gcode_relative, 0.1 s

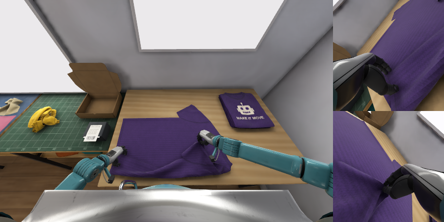R 386 -211 40, 8 4 -100, 90 44 9, 0, tips 17 44 122, 22 56 125, 5 53 124. L 292 257 19, -1 0 -100, -95 30 1, 45, tips 15 -17 124, 21 -77 125, 4 -77 125. Base. Head 0 52. Camera 115 0 689, 62 0 -79, 0 -100 0

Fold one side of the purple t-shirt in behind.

T2 G91 G1 X0.0 Y0.0 Z-0.7 A0.0 B0.0 C0.0 S45.4
